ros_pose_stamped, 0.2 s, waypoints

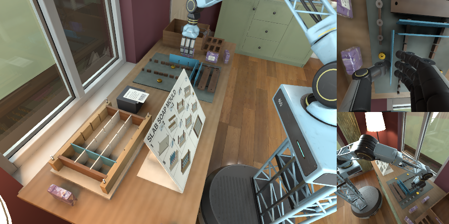R 527 -678 112, 3 9 -100, 20 97 9, 9, tips 0 -18 176, 30 16 178, 0 15 178, -30 15 178. Base. Camera 549 500 726, 4 -70 -72, -99 -12 6
pose: {position: {x: 0.5269, y: -0.6782, z: 0.1115}, orientation: {x: 0.102, y: 0.994, z: 0.046, w: 0.009}}
gripper: {position: 0.0095}
thumb: {thumb_x: 0.0000, thumb_y: -0.0177, thumb_z: 0.1759}
index: {index_x: 0.0303, index_y: 0.0156, index_z: 0.1775}
middle: {middle_x: 0.0000, middle_y: 0.0151, middle_z: 0.1777}
ring: {ring_x: -0.0303, ring_y: 0.0153, ring_z: 0.1782}
base: {forward: 0.0000, left: 0.0000, turn_left: 0.000}

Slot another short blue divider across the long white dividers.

pose: {position: {x: 0.5274, y: -0.6778, z: 0.1094}, orientation: {x: 0.102, y: 0.994, z: 0.045, w: 0.010}}
gripper: {position: 0.0089}
thumb: {thumb_x: 0.0000, thumb_y: -0.0174, thumb_z: 0.1759}
index: {index_x: 0.0303, index_y: 0.0159, index_z: 0.1775}
middle: {middle_x: 0.0000, middle_y: 0.0157, middle_z: 0.1777}
ring: {ring_x: -0.0303, ring_y: 0.0154, ring_z: 0.1782}
